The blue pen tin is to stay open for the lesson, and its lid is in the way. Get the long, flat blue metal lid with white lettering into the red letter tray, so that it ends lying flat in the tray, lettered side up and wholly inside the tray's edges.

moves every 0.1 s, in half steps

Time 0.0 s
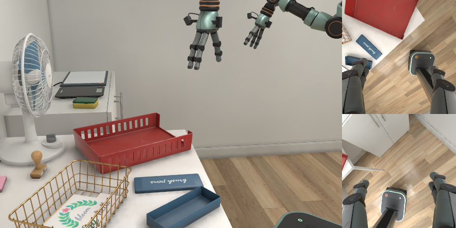C519 R598556665459591500546521586126t500425646i512574647m488574647e684530623 L528548505500600500560500580126t500575645i512426647m488426647e571480438

R502498500 L504498498t500499500i500501500m500501500
L502506496500504506500t500491500i500509500m500509500
L498520490498512514500t500488500i500512500m500512500
L492536484498520524500t500489500i500511500m500511500
L486552478498528530500t500492500i500511500m500511500
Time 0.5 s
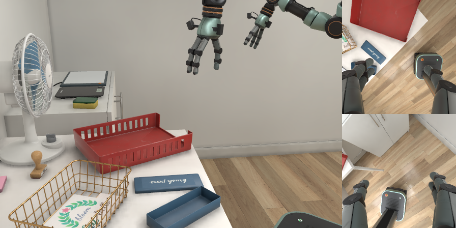C519 R598556665459591500546521586126t500425646i512574647m488574647e684530623 L527553503491600499566506575109t500564646i512438647m488438647e571476436

L476564474499538538500t500493500i500504500m500504500
L466570472501546544500t500494500i500504500m500504500
L458568465503552548500t500501500i500501500m500501500
L455560461503552548500t500499501i500507500m500507500
L455552455503556546500t500500499i500503500m500503500
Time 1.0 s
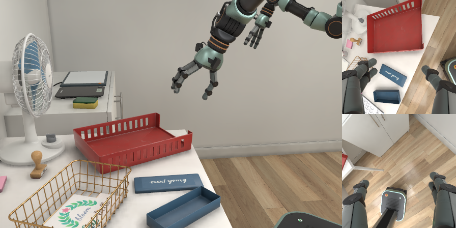C519 R598556665459591500546521586126t500425646i512574647m488574647e684530623 L515571494453587513583538541095t500558646i512446647m488446647e573470433

L459540451501554540500t500498500i500501500m500501500
L465532448498558536500t500488500i500507500m500507500
L469528448494558534500t500498500i500499500m500499500
L479526448490560528500t500496500i500504500m500504500
L489524450486560520500t500504499i500496500m500496500
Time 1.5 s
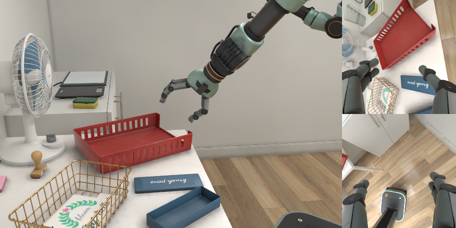C519 R598556665459591500546521586126t500425646i512574647m488574647e684530623 L506580482444574538578562494086t500552646i512449647m488449647e582476430

L495520456484556512500
L496518464484552508500
L496516468482548504500
L496518466476548500500
L497520460470550498500
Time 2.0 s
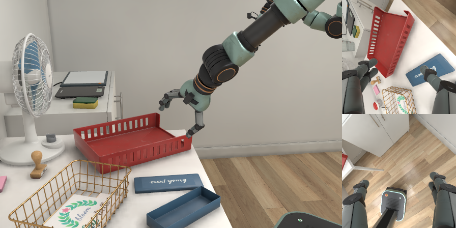C519 R598556665459591500546521586126t500425646i512574647m488574647e683530623 L505585472461580547562560449092t500555645i512446647m488446647e585483431

L493520458466552496500
L489518458462548491500
L483514458458544489500
L481510462458542489500
L482506468458540487500
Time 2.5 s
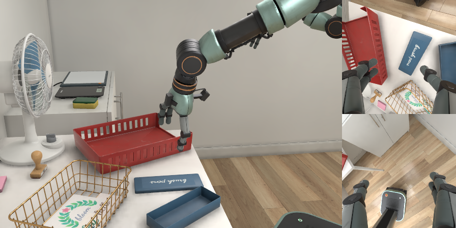C519 R598556665459591500546521586126t500425646i512574647m488574647e683530623 L501591461485595528537532413092t500555645i512446647m488446647e580494439

L482504474458536487500
L484502482462530487500
L488500490470526490500
L494500496478518492500
L498498500484512494500
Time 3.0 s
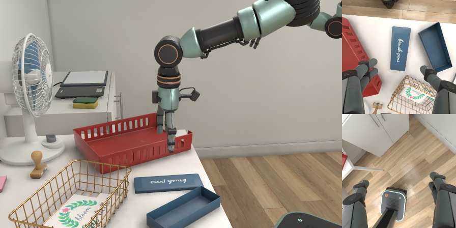C519 R598556665459591500546521586126t500425646i512574647m488574647e684530623 L498592457499600504517504402092t500555645i512446647m488446647e573502451

hold
hold
hold
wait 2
L504496502
L506494502500502500500
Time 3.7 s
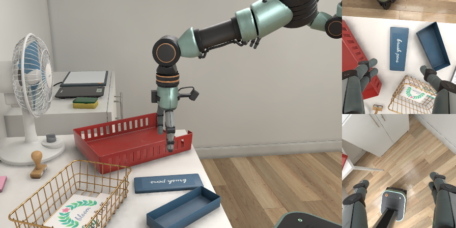C519 R598556665459591500546521586126t500425646i512574647m488574647e684530623 L498592457500600502515502401092t500555645i512446647m488446647e572503453

hold
L502496500500500500500
hold
hold
R504502500 L504500500
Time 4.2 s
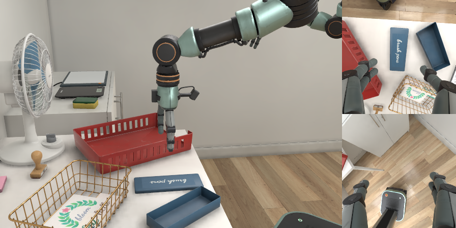C519 R598556665459591500546521586126t500425646i512574647m488574647e684530623 L498591457500600502515502401092t500555645i512446647m488446647e572503452

R504512500e500512500 L504510500e500514502
R504526500e500528500 L504524500e500528502
R502540500e498540500 L502538500e498542504
R502550500e500544498 L502548500e498550510
R502550500e500544498 L502550500e498550510
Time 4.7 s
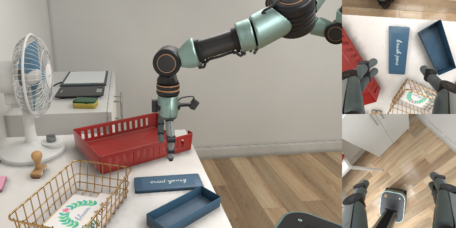C519 R598565665459591500546521586126t500425646i512574647m488574647e684537622 L498600457500600502515502401092t500555645i512446647m488446647e572511453

R502542502e500542500 L502542500e498544504
R504540500e498544502 L504540500e500544502
R504540500e498542500 L504538502e500544502
R504540500e498542500 L504540500e500544502
R502540500e498542500 L502538500e498542502
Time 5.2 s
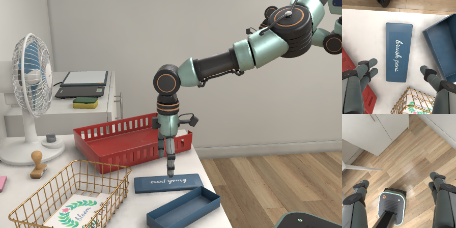C519 R598576665459591500546521586126t500425646i512574647m488574647e684548622 L499611457500600502515502401092t500555645i512446647m488446647e572522454

R502542500e498542500 L502538500e498544502
R502540500e498542502 L502538502e500542502
R502534502e498540504 L502532500e500540498
R502524502e496538506 L504522500e502534492
hold
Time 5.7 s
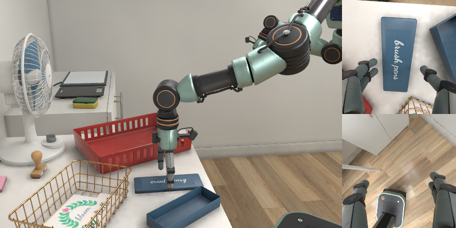C519 R598585665459591500546521586126t500425646i512574647m488574647e684559623 L498620457500600502515502401092t500555645i512446647m488446647e572532453

L504500500
hold
L502500500
hold
hold
